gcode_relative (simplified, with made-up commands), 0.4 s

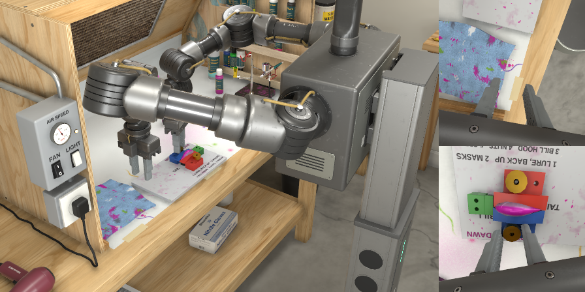R 557 -37 56, 0 0 -100, -20 98 0, 29. L 493 240 145, 0 0 -100, -99 10 0, 35. Base. Camera -316 1232 1025, 42 -73 -53, -87 -49 -1

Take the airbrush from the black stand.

T1 G91 G1 X-0.6 Y-2.8 Z10.7 A0.0 B0.0 C1.5 S39.6
